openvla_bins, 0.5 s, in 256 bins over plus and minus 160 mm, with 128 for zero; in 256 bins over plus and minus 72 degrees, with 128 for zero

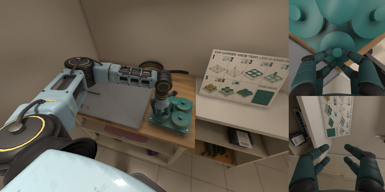R 539 187 341, 44 -52 73, 9 -78 -62, 36, tips 19 -26 131, 19 26 131, -19 26 131, -19 -26 131. L 76 87 602, 1 66 75, 41 68 -60, 19, tips 19 18 130, 19 -17 130, -19 -6 131, -19 7 131. Base. Head 32 49. Camera 1009, 0 -66 -75

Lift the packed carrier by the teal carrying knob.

128 128 128 128 128 128 81 128 128 128 128 128 128 128 128 128 128 128 128 128 114 111 128 128 128 85 128 135 129 128 122 129 128 113 128 128 142 128 128 128 128 128 128
